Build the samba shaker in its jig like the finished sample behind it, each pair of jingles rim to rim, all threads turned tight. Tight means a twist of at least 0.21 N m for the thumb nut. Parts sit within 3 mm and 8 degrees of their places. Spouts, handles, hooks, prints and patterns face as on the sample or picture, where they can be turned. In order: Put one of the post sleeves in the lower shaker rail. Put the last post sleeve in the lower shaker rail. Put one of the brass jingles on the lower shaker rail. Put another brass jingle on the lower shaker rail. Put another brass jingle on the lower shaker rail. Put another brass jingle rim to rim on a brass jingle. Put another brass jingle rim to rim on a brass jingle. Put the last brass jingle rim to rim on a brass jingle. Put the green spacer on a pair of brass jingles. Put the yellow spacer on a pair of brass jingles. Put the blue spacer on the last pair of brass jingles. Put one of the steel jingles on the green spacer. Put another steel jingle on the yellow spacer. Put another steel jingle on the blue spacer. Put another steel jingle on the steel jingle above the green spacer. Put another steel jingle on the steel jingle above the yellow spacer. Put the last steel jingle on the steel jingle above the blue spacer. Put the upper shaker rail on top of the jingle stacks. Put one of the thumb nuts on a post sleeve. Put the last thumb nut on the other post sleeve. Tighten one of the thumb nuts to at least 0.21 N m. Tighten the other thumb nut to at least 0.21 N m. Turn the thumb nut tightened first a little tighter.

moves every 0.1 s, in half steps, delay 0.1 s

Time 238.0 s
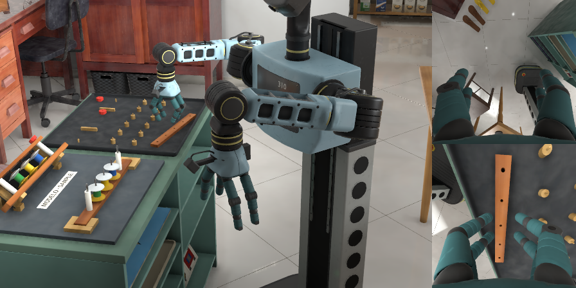C525 R455720767500600500407500538035t519474631i519526631m481526631r481474631e527669792 L502667531500600500449500586112t519566631i519434631m481434631r481566631e570633560

R507528515
R503518505
hold
hold
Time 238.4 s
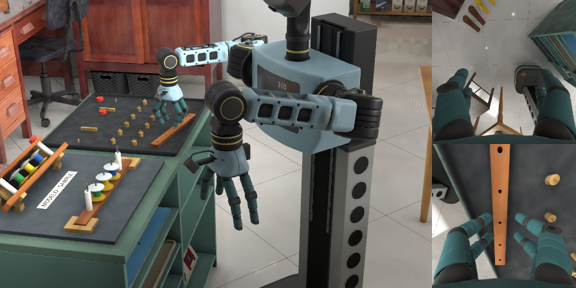C525 R456725771500600500408500540035t519474631i519526631m481526631r481474631e530669792 L502667531500600500449500586112t519566631i519434631m481434631r481566631e570633560

R502500500
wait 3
R506502501500502500500
R511504502500504500500
R515510503
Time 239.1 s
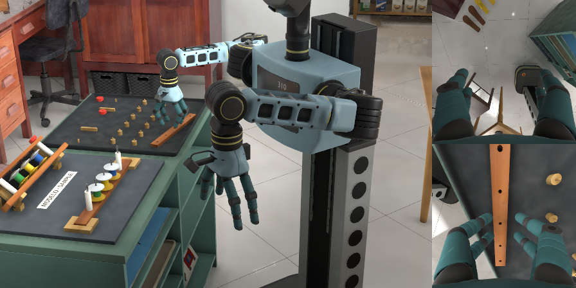C525 R456725771500600501409500541035t519474631i519526631m481526631r481474631e530669792 L502667531500600500449500586112t519566631i519434631m481434631r481566631e570633560

R515516503498504500500
R513524503
R507528503500502500500t500505500i500496500m500495500r500505500e504510497
R502524502e498508498
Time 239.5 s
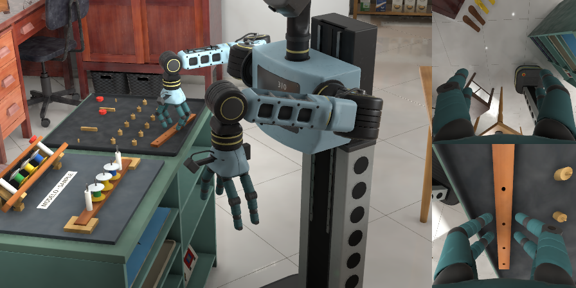C525 R458728771500600500410500543035t519474631i519526631m481526631r481474631e532669791 L502667531500600500449500586112t519566631i519434631m481434631r481566631e570633560

R502516500i500496500
Rt500504500i500496500m500495500r500505500
Rt500504500i500496500m500495500r500505500
Rt500499500i500496500m500501500r500499500
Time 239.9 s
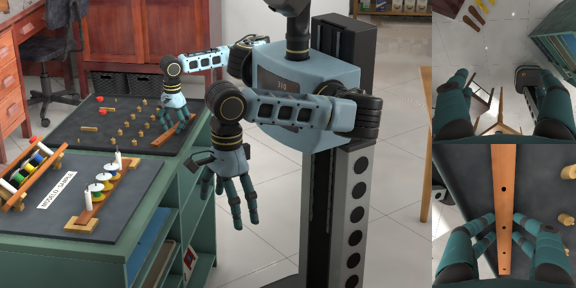C525 R459731771500600500410500543026t519479631i519522631m481521631r481479631e532670791 L502667531500600500449500586112t519566631i519434631m481434631r481566631e570633560

Rt500502499i500495499m500495498r500504499
Rt500507497i500488496m500487495r500512496
Rt500513495i500482493m500480492r500520492
Rt500513496i500482493r500520492
R500500502
R500496502
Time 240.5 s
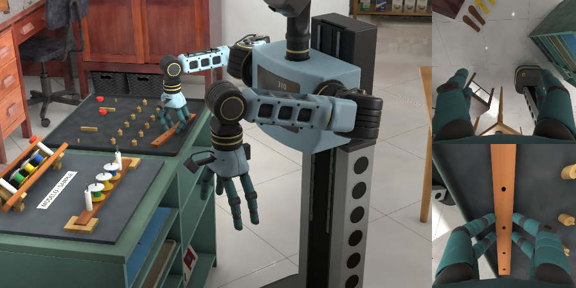C525 R459731771500600500410500543022t519481630i519520631m481519630r481481631e532670791 L502667531500600500449500586112t519566631i519434631m481434631r481566631e570633560

R500490502
R502478500i500482493
R502464500
R501450494
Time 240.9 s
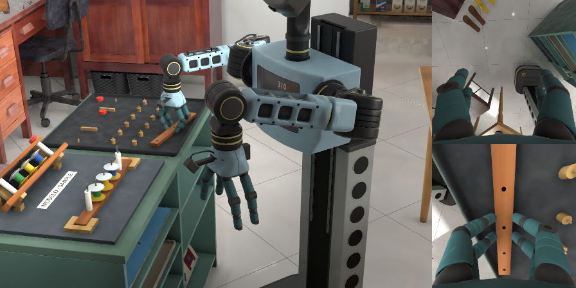C525 R458730771500600500410500543022t519481630i519520631m481519630r481481631e532670791 L502667531500600500449500586112t519566631i519434631m481434631r481566631e570633560

R495436485500498500500e484496503
R487432466500496500500e469498507
R477432439500494500500e445496509
R468438413500492500500e420496510
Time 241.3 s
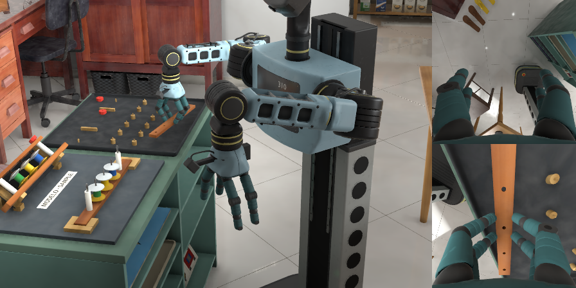C525 R457720769500600500409500542022t519481630i519520631m481519630r481481631e530669792 L502667531500600500449500586112t519566631i519434631m481434631r481566631e570633560

R459440392500492500500
R452440379500492500500
R450440367498492500500
R447442362498492500500
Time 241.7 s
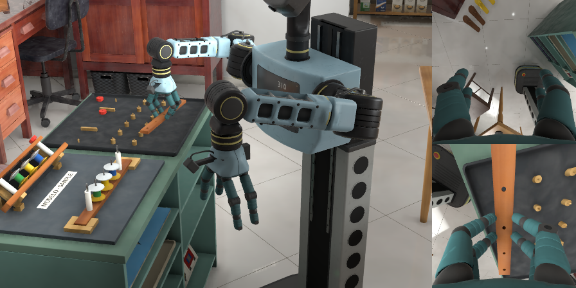C525 R451710752500600501408499538022t519481630i519520631m481519630r481481631e514667793 L502667531500600500449500586112t519566631i519434631m481434631r481566631e570633560

R446446358498492500500
R445456354498492500500
R444470350498492500500
R444482346498492500500
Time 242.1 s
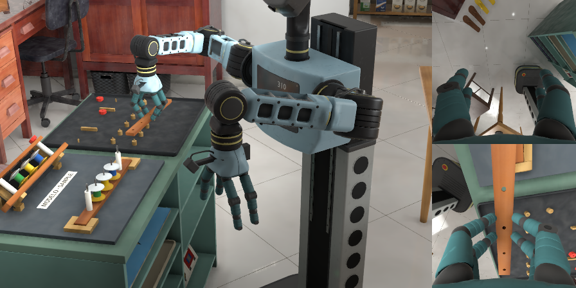C525 R441701729500600501406500534022t519481630i519520631m481519630r481481631e488660787 L502667531500600500449500586112t519566631i519434631m481434631r481566631e570633560

R442490347498494500500
R442492347498494500500e387458380
R442492347498492502500e402462371
R442492349498492502500e417466364
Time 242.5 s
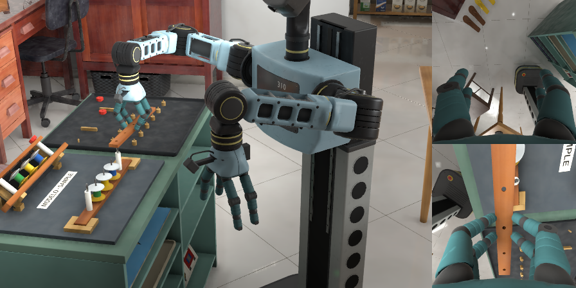C525 R432698703501600501405501530022t519481630i519520631m481519630r481481631e466653770 L502667531500600500449500586112t519566631i519434631m481434631r481566631e570633559

R443492353496492503500e432474361
R444496360496492503500e450480365
R450500376496492503500
R460512398498494502500
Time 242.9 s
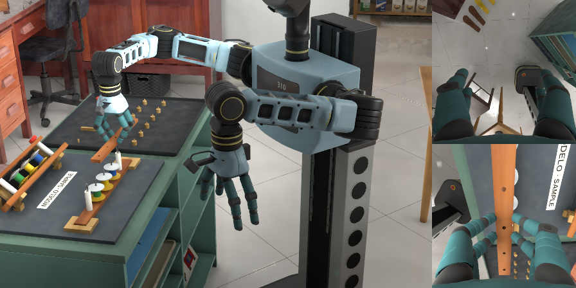C525 R422697678501600501403501525022t519481630i519520631m481519630r481481631e453648747 L502667530500600500449500586112t519566631i519434631m481434631r481566631e570633559

R470526425498494502500
R480534453498494502500
R489534478
R494526493
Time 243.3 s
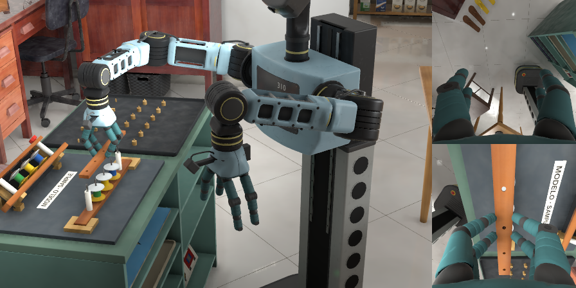C525 R416700663501600501402501522022t519481630i519520631m481519630r481481631e450648731 L502667530500600500449500586112t519566631i519434631m481434631r481566631e570633560

hold
hold
hold
hold
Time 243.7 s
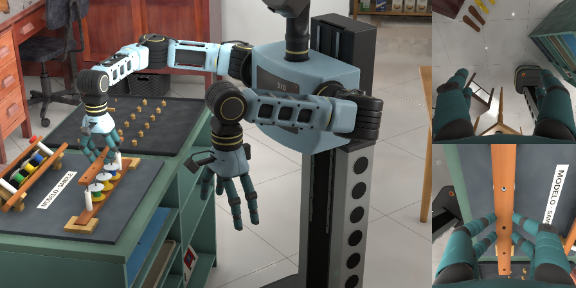C525 R415704661500600501402500521022t519481630i519520631m481519630r481481631e450649730 L502667530500600500449500586112t519566631i519434631m481434631r481566631e570633560

R501502504
R501506504
R501510504
R501512504
R500512502
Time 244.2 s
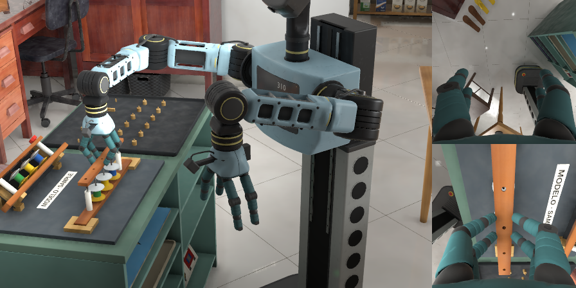C525 R415705662500600500402500521022t519481630i519520631m481519630r481481631e450650730 L502667530500600500449500586112t519566631i519434631m481434631r481566631e570633560

R500512502
R502512502
R502514502
R502514502
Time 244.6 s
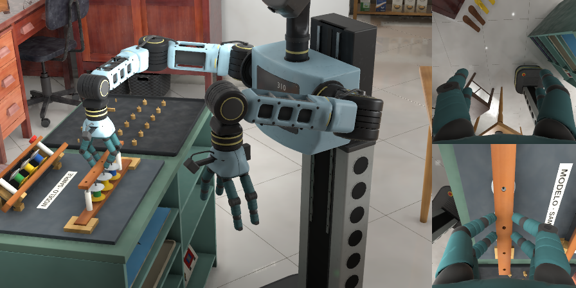C525 R415707662500600501402500521022t519481630i519520631m481519630r481481630e450651730 L502667530500600500449500586112t519566631i519434631m481434631r481566631e570633560

R500514502
R500512502
R500512502
R503512504
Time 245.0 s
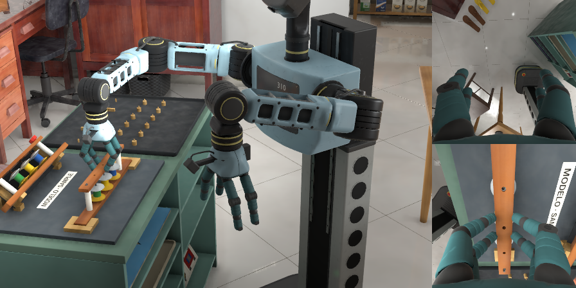C525 R415710662500600500402500521022t519481630i519520631m481519630r481481631e450652730 L502667530500600500449500586112t519566631i519434631m481434631r481566631e570633560

R503514504
R502514502
hold
hold
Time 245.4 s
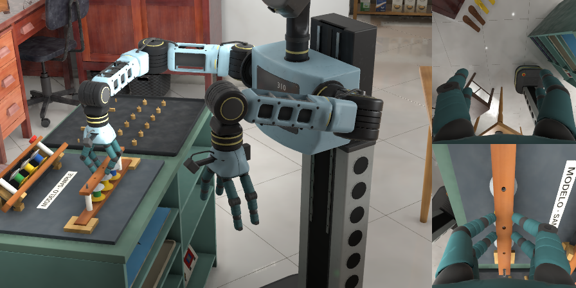C525 R415712662500600500402500521022t519481630i519519630m481519630r481481630e450653730 L502667530500600500449500586112t519566631i519434631m481434631r481566631e570633560

R500498502
hold
hold
hold
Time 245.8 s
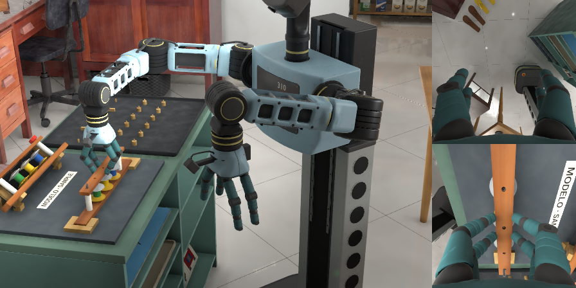C525 R415712662500600500402500521022t519481630i519519630m481519630r481481630e450653730 L502667530500600500449500586112t519566631i519434631m481434631r481566631e570633560

R502500502
Rt500506498i500490497m500491497r500510497
Rt500499500i500499500m500501500r500501500
Rt500498500i500502500m500502500r500498500
Rt500496500i500504500m500504500r500496500
Rt500494500i500506500m500505500r500494500
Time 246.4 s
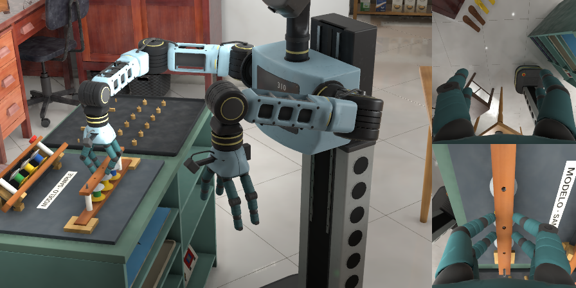C525 R415712662500600500402500521025t519479630i519521631m481521630r481480631e450653730 L502667530500600500449500586112t519566631i519434631m481434631r481566631e570633560

Rt500494500m500506500r500494500
Rm500504500
Rr500498500
hold
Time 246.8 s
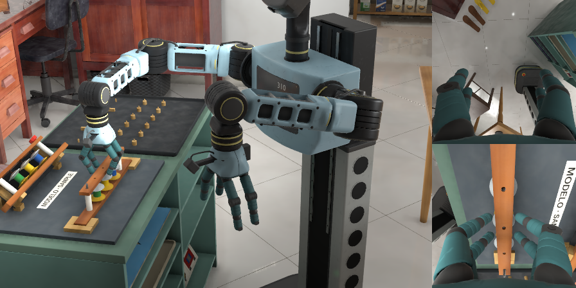C525 R415712662500600501402500521037t519473630i519526631m481527631r481474631e450653730 L502667530500600500449500586112t519566631i519434631m481434631r481566631e570633560

hold
R500494502
R500488502
R500474502
R502464502
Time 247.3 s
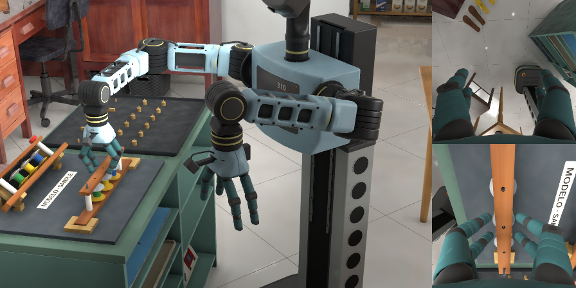C525 R415711662500600500402500521038t519473630i519527631m481527631r481473631e450653730 L502667530500600500449500586112t519566631i519434631m481434631r481566631e570633560

R502454502
R502452502
R502458502
R500468502
